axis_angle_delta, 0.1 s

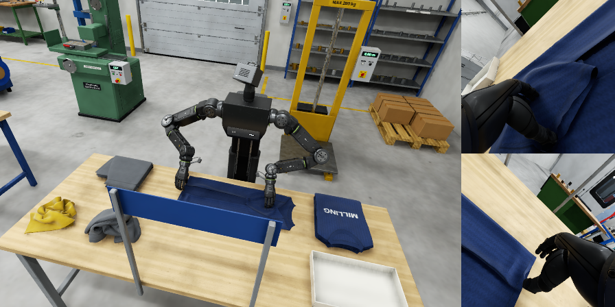R 398 -275 101, 0 0 -100, 100 1 0, 50, tips 13 8 104, 18 71 105, 4 70 105, -11 71 102, -23 73 92. L 311 204 20, -5 -1 -100, -98 -18 5, 71, tips 12 1 105, 18 -82 105, 3 -82 105, -11 -80 103, -23 -79 90. Base. Camera 1448 153 1155, -80 -13 -58, -21 97 7

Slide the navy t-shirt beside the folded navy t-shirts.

right position: 0.0 0.0 0.0; gripper: 5.0; thumb: 0.0 -0.1 0.0; index: 0.0 0.0 0.0; middle: 0.0 0.0 0.0; ring: 0.0 0.1 0.0; little: 0.0 0.0 0.0
left position: -0.4 -0.1 0.0; rotation: -0.40 0.87 -0.27 0.1; gripper: 8.1; thumb: 0.0 0.5 0.0; index: 0.0 -0.7 -0.1; middle: 0.0 -0.8 -0.1; ring: 0.0 -0.5 -0.1; little: -0.1 -0.6 -0.3
